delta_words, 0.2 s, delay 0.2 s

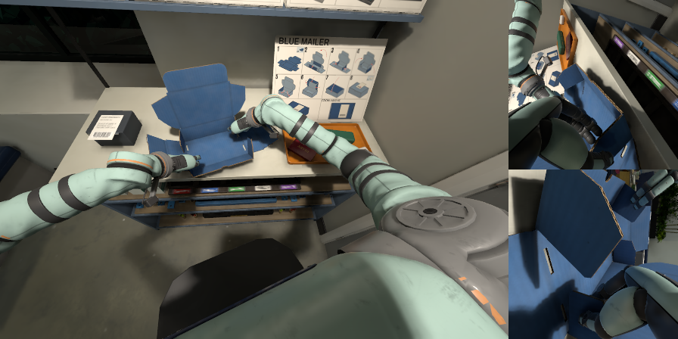R -42 496 473, -19 78 60, -92 8 -39, 0, tips 12 34 103, 18 44 106, 5 42 104. L -187 467 289, -27 82 50, -91 -5 -42, 21, tips 13 -23 104, 17 -56 105, 3 -56 105. Base. Camera 531, 5 86 51, 100 -6 0

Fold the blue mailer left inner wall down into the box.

R down 6 away 2 tipaway 0t503526487i498479489m500493496 L away 1 tipaway 0 close 13t500493500i500507500m500508500 B500500500
